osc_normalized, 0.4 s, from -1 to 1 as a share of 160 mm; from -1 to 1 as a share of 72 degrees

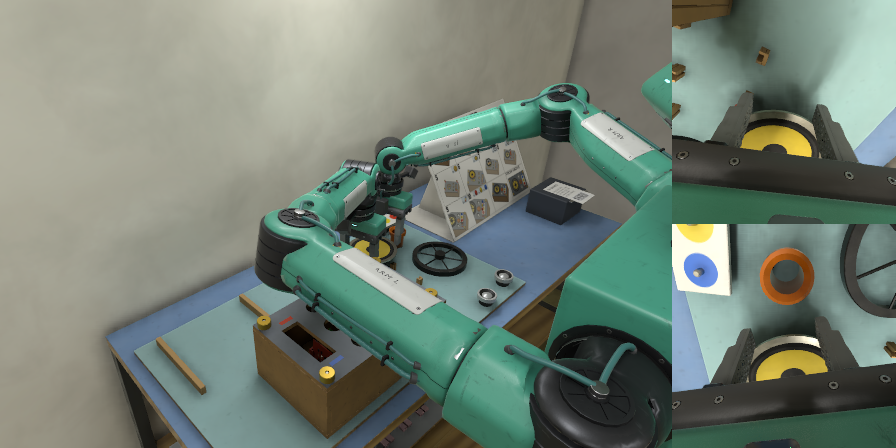R 682 -189 61, -2 4 -100, -97 -23 1, 61. L 654 -70 62, 0 -4 -100, 97 24 0, 60. Base. Camera 15 618 716, 62 -59 -51, -69 -72 0

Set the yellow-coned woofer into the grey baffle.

[0.000, -0.002, 0.074, -0.002, -0.001, 0.005, 0.08, -0.001, 0.002, 0.071, 0.000, 0.000, 0.000, -0.09, 0.000, 0.000, 0.000]
